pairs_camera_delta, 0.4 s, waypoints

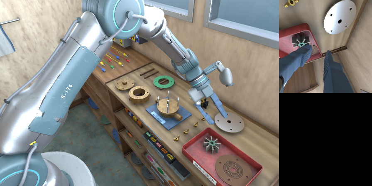R 315 85 715, 58 81 6, 81 -56 -18, 38. Base. Camera 676, -8 -77 -64

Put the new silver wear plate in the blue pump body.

position x=+14 y=-7 z=+34 rotation rx=+19.1 ry=+26.9 rz=+11.5 | base forward=+0 left=+0 turn_left=+0.0
